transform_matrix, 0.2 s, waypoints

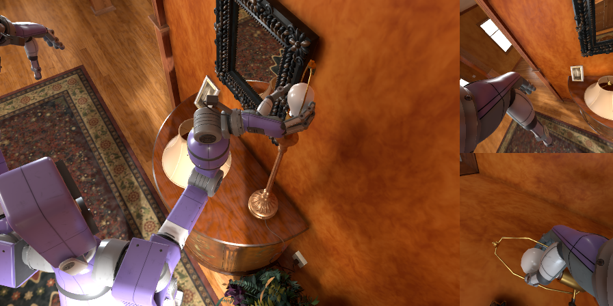R 404 -477 705, 75 -61 26, -63 -78 0, 55, tips 16 12 124, 21 82 126, 4 82 125, -12 77 122. L 447 193 635, 0 0 -100, -100 0 0, 96, tips 15 12 123, 21 -106 124, 4 -106 125, -13 -107 122. Camera -82 -401 1246, 50 8 -87, 20 -98 3
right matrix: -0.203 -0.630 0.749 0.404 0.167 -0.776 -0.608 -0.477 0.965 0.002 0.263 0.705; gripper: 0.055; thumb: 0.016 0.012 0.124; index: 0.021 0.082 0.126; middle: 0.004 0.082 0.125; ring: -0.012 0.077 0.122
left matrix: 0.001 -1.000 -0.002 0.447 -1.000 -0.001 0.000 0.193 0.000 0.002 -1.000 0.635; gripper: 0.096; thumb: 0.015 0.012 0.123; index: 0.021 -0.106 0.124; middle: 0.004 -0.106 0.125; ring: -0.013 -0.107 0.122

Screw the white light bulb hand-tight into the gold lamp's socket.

right matrix: -0.204 -0.632 0.748 0.404 0.167 -0.775 -0.610 -0.478 0.965 0.001 0.263 0.706; gripper: 0.057; thumb: 0.016 0.011 0.124; index: 0.021 0.083 0.126; middle: 0.004 0.083 0.125; ring: -0.012 0.078 0.122
left matrix: 0.001 -1.000 0.000 0.447 -1.000 -0.001 -0.001 0.193 0.001 0.000 -1.000 0.635
